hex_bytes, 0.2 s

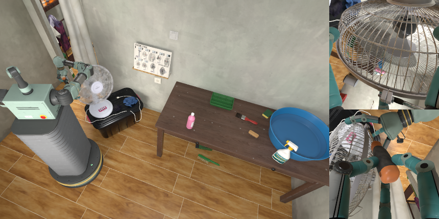R -913 1370 1409, -10 99 3, -83 -10 55, 26, tips 0 -18 145, 21 11 146, -17 13 146. L -862 1590 1428, 86 22 45, -24 -62 75, 142, tips 0 89 142, 72 -42 144, -78 -47 141. Base. Camera 1614, 3 79 62, 100 -4 0

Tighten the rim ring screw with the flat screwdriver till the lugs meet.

81880580082370AA2EEC2800800800800800800800800800800800800800800800000800800800800800800800800800800800800
